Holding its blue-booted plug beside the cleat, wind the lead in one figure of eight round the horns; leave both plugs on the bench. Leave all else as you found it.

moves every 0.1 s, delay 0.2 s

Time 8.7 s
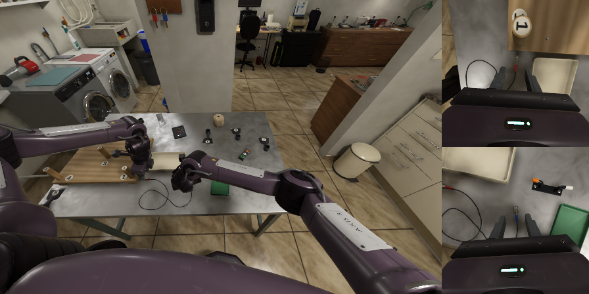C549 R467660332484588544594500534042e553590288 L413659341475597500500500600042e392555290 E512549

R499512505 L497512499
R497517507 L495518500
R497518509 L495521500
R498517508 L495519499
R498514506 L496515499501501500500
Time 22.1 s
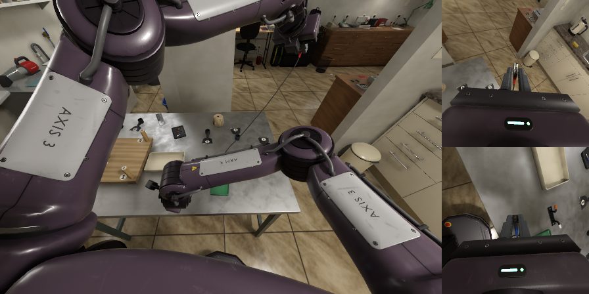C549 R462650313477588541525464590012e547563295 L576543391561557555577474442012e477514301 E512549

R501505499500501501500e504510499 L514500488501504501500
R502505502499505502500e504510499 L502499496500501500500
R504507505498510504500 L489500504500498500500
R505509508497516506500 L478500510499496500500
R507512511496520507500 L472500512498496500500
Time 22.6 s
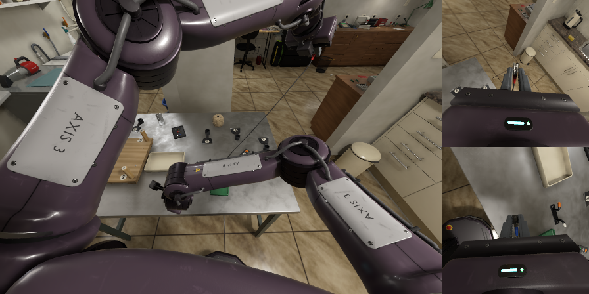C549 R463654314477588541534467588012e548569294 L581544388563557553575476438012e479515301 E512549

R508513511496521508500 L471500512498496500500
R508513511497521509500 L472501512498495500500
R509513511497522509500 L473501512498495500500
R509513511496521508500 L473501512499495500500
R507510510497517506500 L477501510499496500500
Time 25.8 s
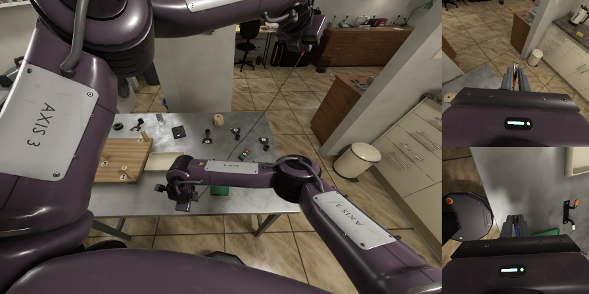C549 R470660310492597524498476597012e547578291 L576540388561554558573492432012e474510299 E512549

R501498496499494497500 L509495496502502501500
L508493501
L507492503
R500500499 L506493502
L504494502
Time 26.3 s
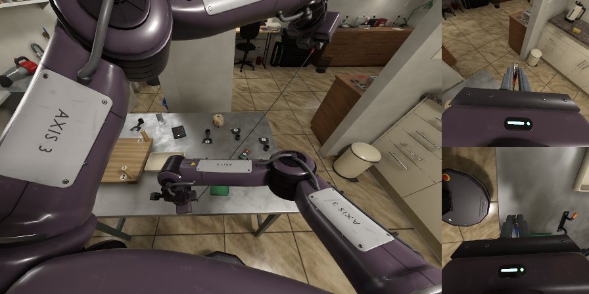C549 R470660308495597522484477596012e544576291 L582537387562553558570495429012e480512298 E512549

L503494501
hold
hold
L500499498
hold
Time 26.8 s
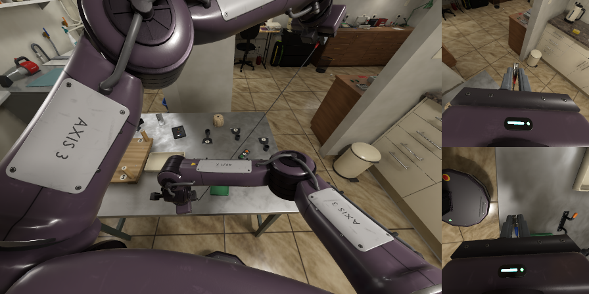C549 R470660308495597522484477596012e544576291 L583535389562553558571495429012e484513297 E512549

hold
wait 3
L498500498
hold
L499499498
hold
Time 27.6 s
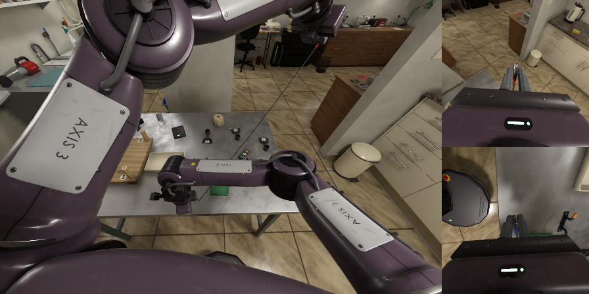C549 R470660308495597522484477596012e544576291 L583535389562553558570495429012e483513297 E512549

hold
R500500503501507503500 L499498502499498499500
R500502507502514507500 L497498505498497499500
R500503511502520510500 L494501507496496499500
R500504514502525512500 L490504507495495498500
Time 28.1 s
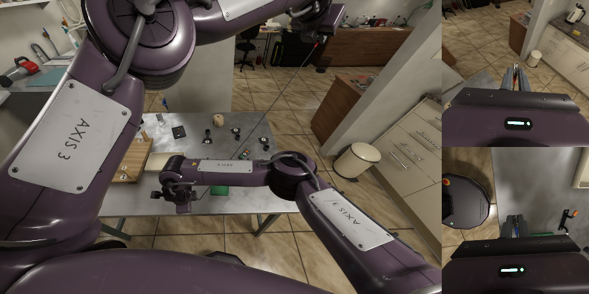C549 R470660310493597524495476597012e546578292 L583534390561554559572493431012e485515297 E512549

R500504515503528513500 L485506505495495497500
R500505515503528513500 L482508504494495497500
R499504515503528513500 L481509503494494498500
R500504515503528513500e512517494 L481511502494494498500
R501504515503528514500e511518493 L482510502494495498500
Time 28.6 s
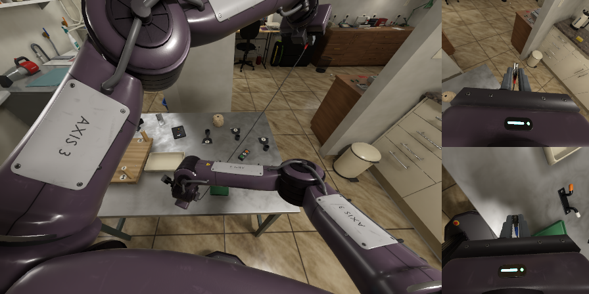C549 R469663319485593534549477584012e553585290 L575539394557557558578483440012e481515299 E512549

R501504515503526513500 L483514501494495498500
R502503515502518508500 L484533497492492498500
R503502515500509504500 L486550493490490498500e484508511
R502502515500504503500 L487559490489490498500e487511512
R503502515500503502500 L487559490489490498500
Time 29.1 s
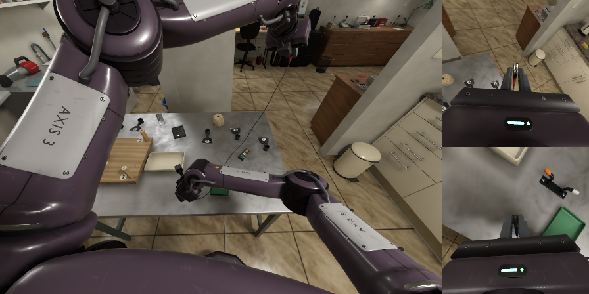C549 R470665328484589543580487558012e556590287 L566553394552563557584472454012e472515304 E512549

R503502515500504502500 L487559490489490498500
R502502515500504503500 L488559489489490498500
R502503513500503502500 L488559488489490498500
R503504511501503501500 L488556489490491498500
R502505506501502501500 L490547491492492498500
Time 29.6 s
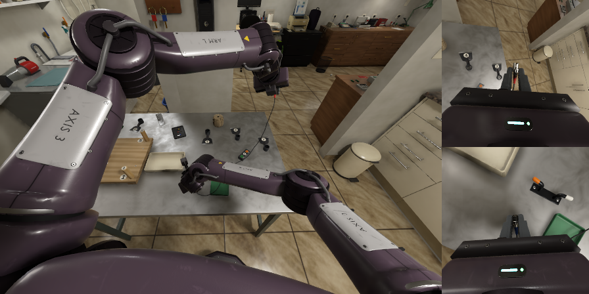C549 R471667336483588544585490552012e556590288 L559587389545573552589461478012e466525311 E512549

R501505502500501501500 L493535493494494498500e501516506
L497518495496497499500
hold
hold
hold
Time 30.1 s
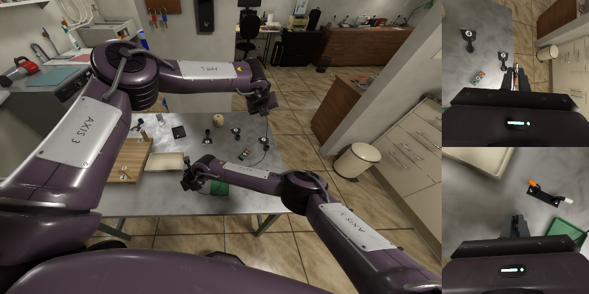C549 R472669338483588545586491550012e556590287 L556603387542577548590457491012e464532314 E512549

hold
L500499499
L500499499
hold
L500498499
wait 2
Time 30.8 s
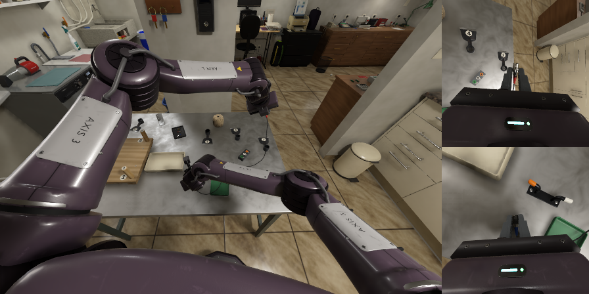C549 R472669338483588545586491550012e556590287 L556603387542577549590457491012e464532314 E512549

hold
R500499499e501509496
Re503521488
Re504528482
Re502528480
Re501527479
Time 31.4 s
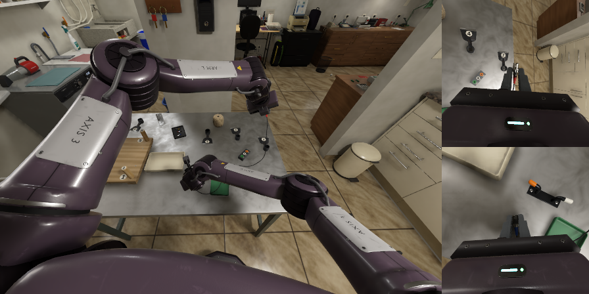C549 R472669338483588544586491551012e557598283 L556602387542577549590457490012e464531314 E512549

Re499525478
Re497523478
Re496520479
Re495518479
Re494515480
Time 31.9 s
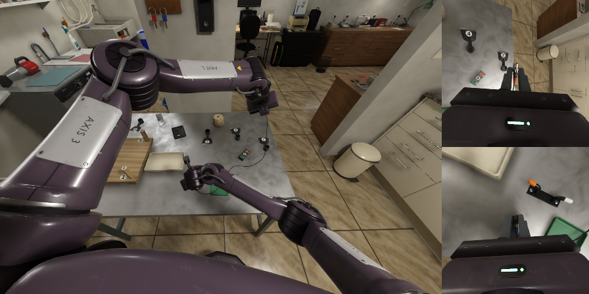C549 R472669338483588544586491550012e557612270 L556602387542577549590457491012e464532314 E512549

Re492513481
R500499499e492511482
Re494507489
hold
hold
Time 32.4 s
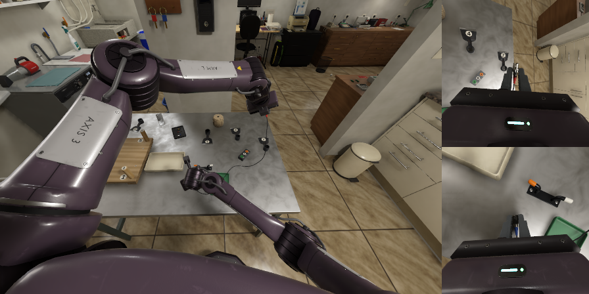C549 R472669338483588544586492550012e554619260 L556602387542577549590457490012e464532314 E512549

hold
L486498501498493497500
L469497504496486494500
L451495508494480491500
L440495509492475489500
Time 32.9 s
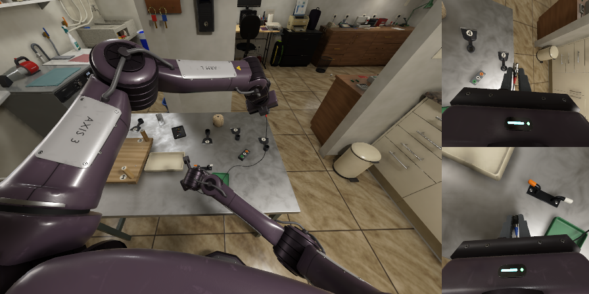C549 R471669338483588545586491550012e553619260 L551602388541576550589454498012e458531315 E512549

L436495510492473488500e455502499
L436495509492474488500e457502496
L437494505494476489500e456504493
L437494501495478491500e455505489
L437494498497481491500e455504485
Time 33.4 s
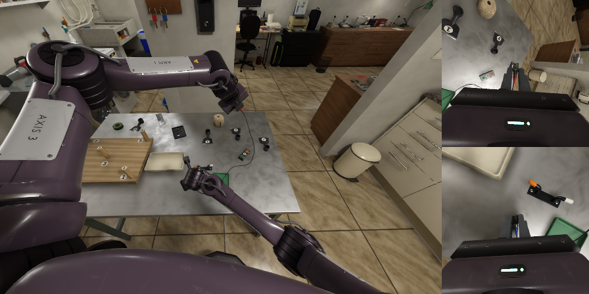C549 R472669338483588545586491550012e554619260 L519600393532576557567439543012e432532313 E512549

L437494497498482492500
L437495497497482492500
L437494497497483492500
L437494497498483492500
L437494497499483492500e467509474
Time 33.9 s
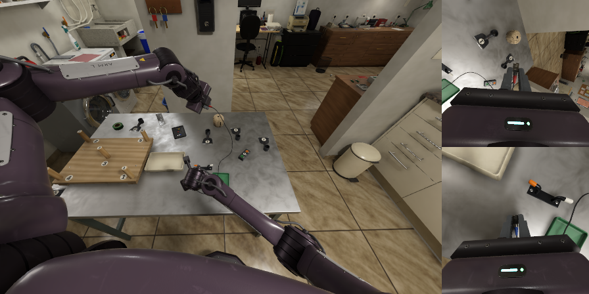C549 R472669338483588545586491550012e554619260 L483597393523575562536434566012e407536302 E512549

L437496498499485493500e471507473
L438498500500487494500
L438500504502490495500
L438501506504492495500
L438502507505493496500
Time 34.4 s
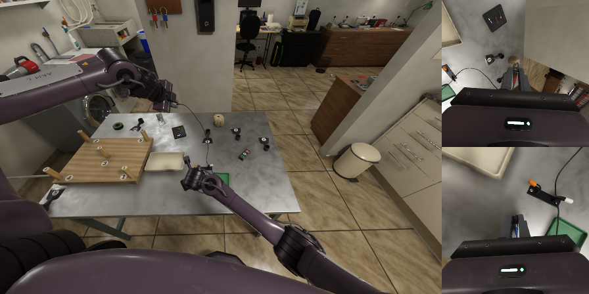C549 R472669339483588545586491550012e555619261 L448595393515573567506432573012e390543286 E512549

L437502506505494496500
L438501502504494496500
L441500494504495495500
L455497474502497492500
L470493452500500490500
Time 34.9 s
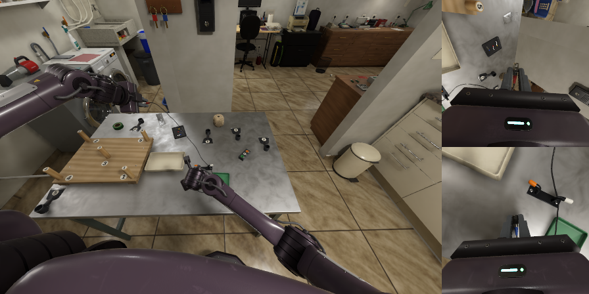C549 R472669339483588545586491550012e555619260 L414597396513566574491426567012e382551270 E512549

L481490440499502490500e490526448
L486491437498503489500e496530450
L489492438497503489500
L490494439496503489500
L491500437493504490500
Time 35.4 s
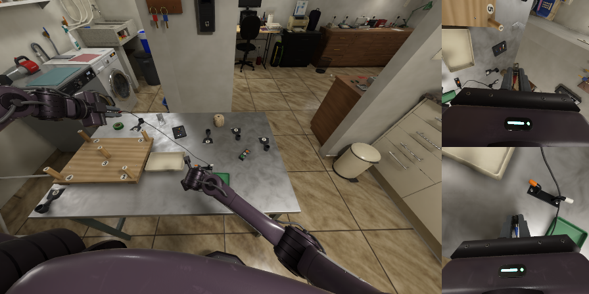C549 R473669339483588545586491550012e555619261 L398594369525563574478430567012e378567242 E512549

L494505435490505490500
R501499499 L498512434487506490500e505493467
L501517434484507491500e504473466
L502519434482507491500e505461469
L502519434482507491500e507455474
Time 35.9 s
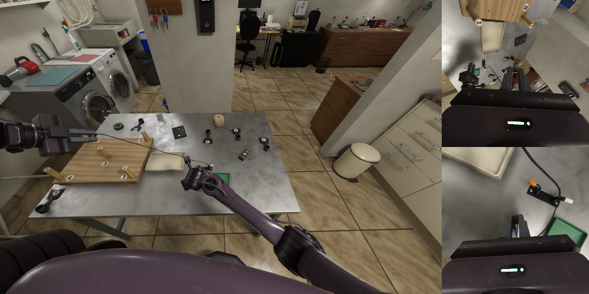C549 R473669339483588545586491550012e555619261 L394597335543567560472447580012e382567220 E512549

L501522435482507492500e508447481
L499525437482506494500e509444490
L495534445484504497500e506459499
L490544454486502500500e500481506
L486551460487502502500
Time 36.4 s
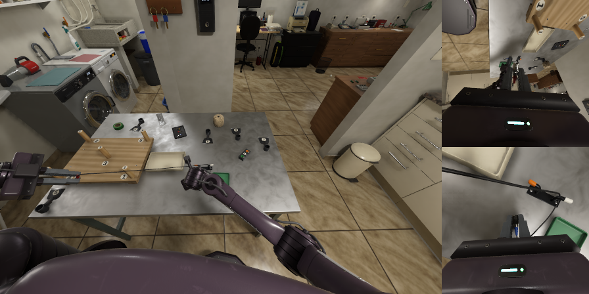C549 R473669339483588545586491550012e555619261 L393609301558576531476479595012e386542210 E512549

L486554464489502504500
L488556471492501505500
L490556477495500505500
L492547483498500504500e493513511
L494535489500500503500e495513508
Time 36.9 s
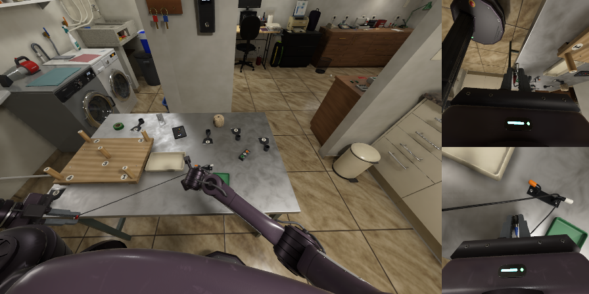C549 R473670339483588545586491551012e555619261 L387640282555583514479497598012e383542217 E512549

L497518494500500503500
hold
hold
hold
hold
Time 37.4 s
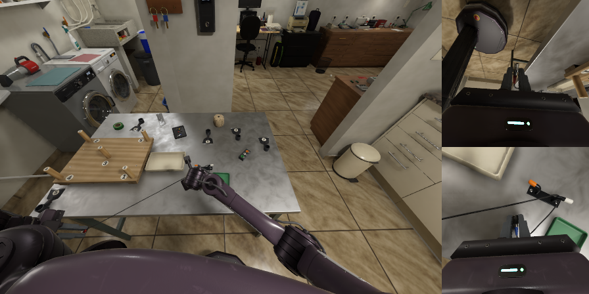C549 R473669339483588545586491550012e555619261 L384652278551585513479498598012e382545218 E512549

hold
L510491508503502500500
L521481519507504501500
L530472529510506502500
L537466536512507502500
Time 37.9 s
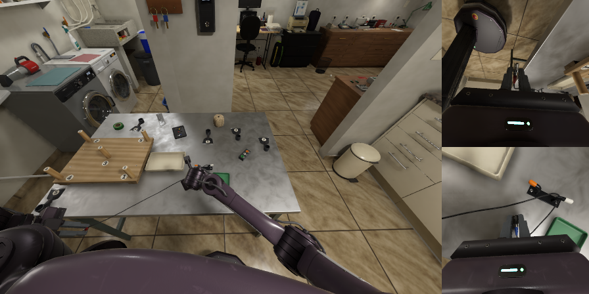C549 R473669339483588545586491550012e555619261 L389648282551585515482493598012e383544216 E512549

L540463538513508502500e503508493
L540463538514508501500
L540463539514508501500
L540463539514508502500
L540463538513508502500
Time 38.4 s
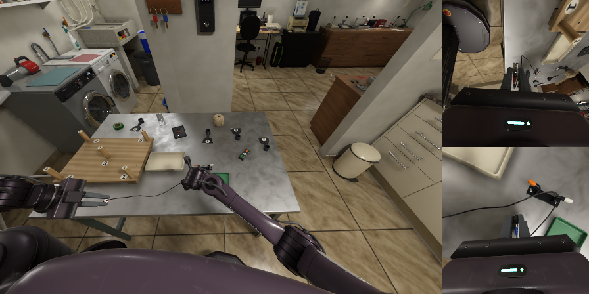C549 R473669339483588545586491550012e555619261 L409629304551581528498469595012e384547212 E512549

L540463538513508502500e491513519
L541463540514509503500e489513526
L540465541515511505500e489507535
L536473542516515511500e488504546
L532481544518518517500e489504554
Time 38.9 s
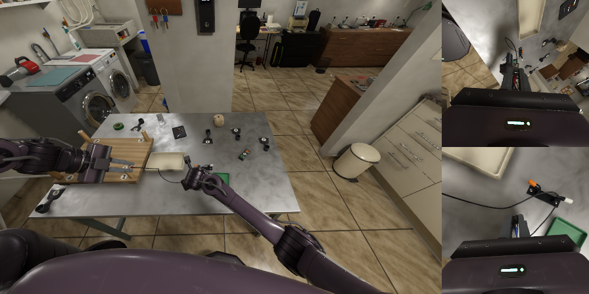C549 R473669339483588545586491550012e555619261 L431609326552576539516446583012e379552225 E512549

L529485544519519520500
L527488543518519521500
L527488542518519521500
L527488542518519521500
L526489542517520522500
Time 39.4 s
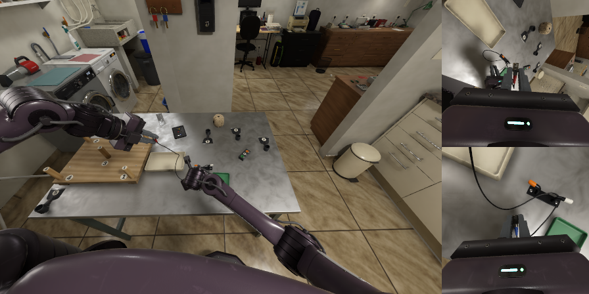C549 R473669339483588545586491550012e555619261 L447601351539578549563438548012e377553255 E512549

L525490541515520522500
L524491540514521522500
Re497499501 L523492539512522523500e525497546
L523492538511522523500
L525491537512522522500
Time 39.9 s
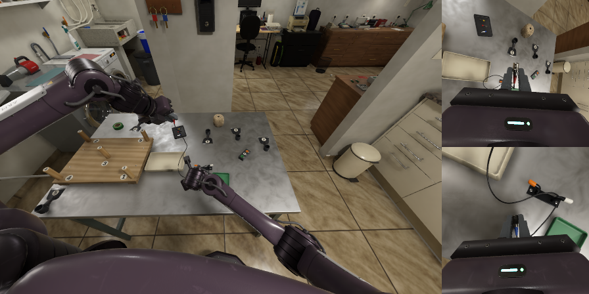C549 R472669339483588545586491550012e555619261 L460597374528577556594465501012e388554284 E512549

L534491532512523521500
L545489527511523519500
L555487520509522516500
L562487515508522513500
L563489517507521510500
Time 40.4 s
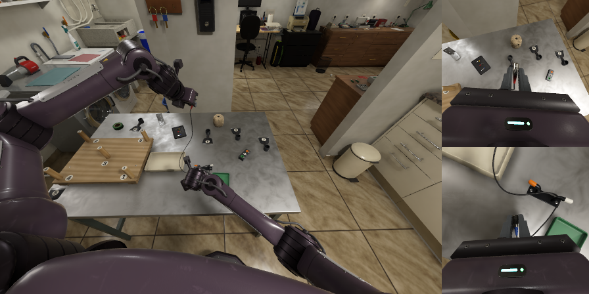C549 R472669338483588545586491550012e555619260 L482591391525576560590505456012e407550304 E512549

L561490522506519506500e548489524
L557493529504517502500
L553495530503516499500
L548495503502516498500
L543492470502515499500
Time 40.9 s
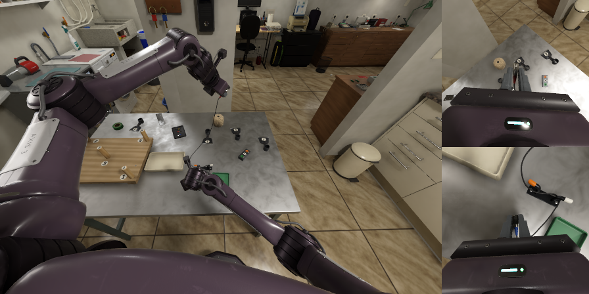C549 R472669338483588545586491550012e554619260 L514587405539573556568519429012e432546316 E512549

L536489448502513501500
L530488440501511501500
L529490438500510501500
L529492439500510502500
L529493439500511502500
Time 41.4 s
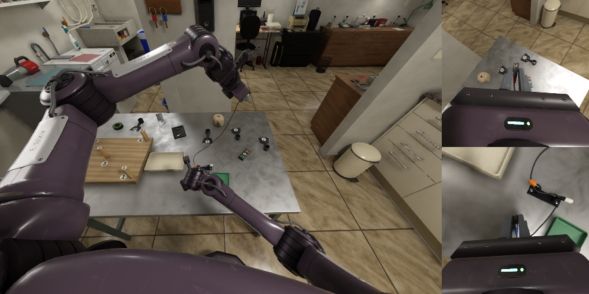C549 R472669338483588545586491550012e554619261 L533582380550572548549522415012e433545316 E512549

L527496437499512502500
L522503435497513501500
L516510433495514501500
L512515433493515500500
L512518433492516500500e500508501
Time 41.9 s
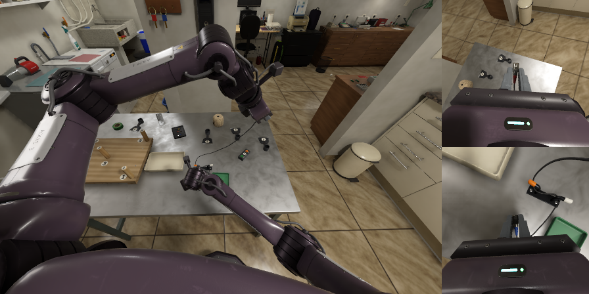C549 R472669339483588545586491550012e554619261 L546583346558575533527520406012e434544316 E512549

L514523436491516501500e506511503
L519527440492515502500e515516505
L528537456493514502500e524520506
L536546473493512502500e533522505
L540549484494510502500
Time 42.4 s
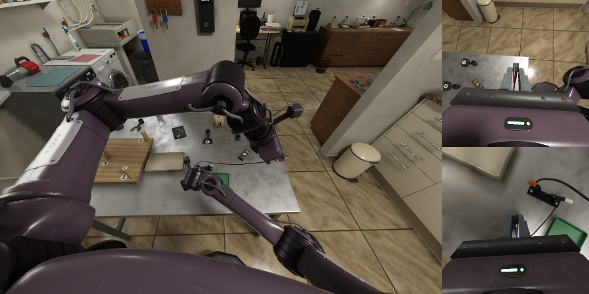C549 R472670339483588545586491550012e554619261 L556598314562579505499507400012e441552318 E512549

L538552488495509502500
L533555490495506502500
L528558492496504502500
L525559493496502502500
L523559494496501502500
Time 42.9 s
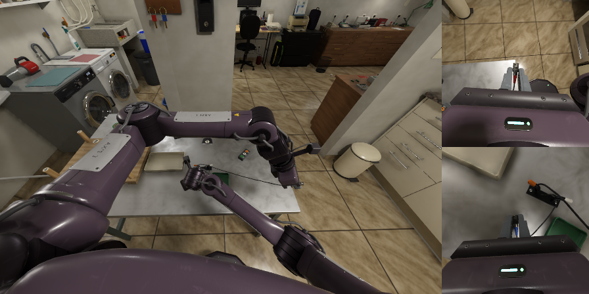C549 R472669339483588545586491550012e554619261 L574627308557581487484496401012e460565317 E512549

L518549496498500502500
L512536499499499502500
R500500499 L500522509500497502500
L488511521502493502500
R499501499 L479510535504489503500
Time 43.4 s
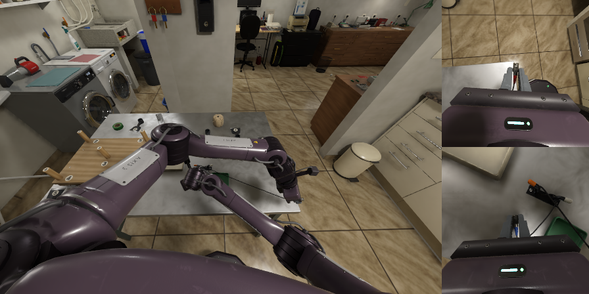C549 R472669339483588545586491550012e553619261 L582650307554583484484491402012e472575313 E512549

R499502499500499499500 L475514543505486505500
R499502499 L478519545505485507500
R500502499 L483524542505486508500
R500501499500499500500 L488526531504490506500
R500501499 L492524519502493503500
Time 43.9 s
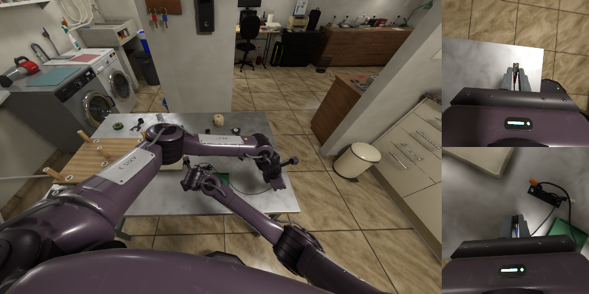C549 R472671339483588544585490551012e554618261 L571660329547588503509498400012e469576314 E512549

R500501499 L496521510501496501500
R499502498 L497518505500498501500
R500501498500499499500 L499513501
R500501499 L500508499
L500504499
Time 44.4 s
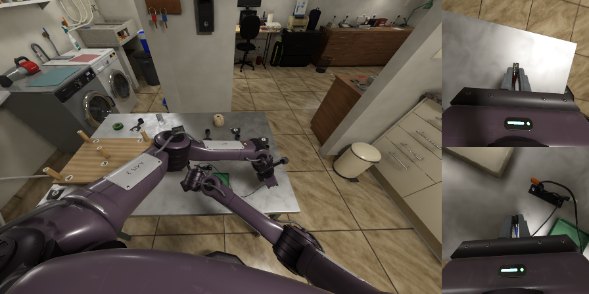C549 R471672338483588544585490553012e553618261 L569671336543590507516500401012e472580311 E512549

hold
hold
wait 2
L500489496500502499500
L500478492501505498500
L499466486500508497500
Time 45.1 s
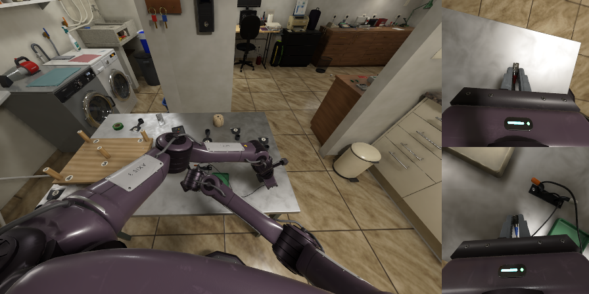C549 R471672339483588544584490553012e553618261 L569672336543590507516500401012e471580312 E512549

L498457480500510497500
L497450473499510497500
L496448466499510497500
L495448464499510497500
L495447464498510496500
